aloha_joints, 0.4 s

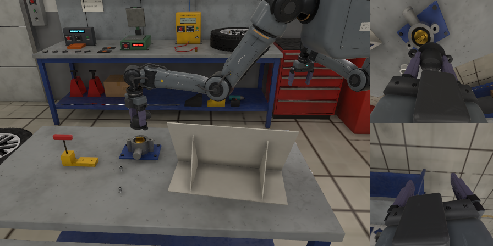R joints 15 -3 -8 91 -3 -100 11, 526 -170 1021, 9 1 -100, 0 -100 -1, 94. L joints 12 24 54 70 28 -98 40, 282 724 999, 1 -1 -100, 82 58 0, 53. Torso joints 638. Base. Camera -823 692 1554, 87 -14 -47, -17 -99 -2
[0.217, 0.420, 0.946, 1.229, 0.492, -1.714, 0.690, 0.56, 0.255, -0.045, -0.137, 1.587, -0.044, -1.752, 0.186, 1.00, 0.638, 0.000, 0.000, 0.000]

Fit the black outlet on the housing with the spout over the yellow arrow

[0.162, 0.428, 0.944, 1.246, 0.772, -1.739, 1.026, 0.45, 0.255, -0.045, -0.137, 1.586, -0.044, -1.751, 0.187, 1.00, 0.638, 0.000, 0.000, 0.000]
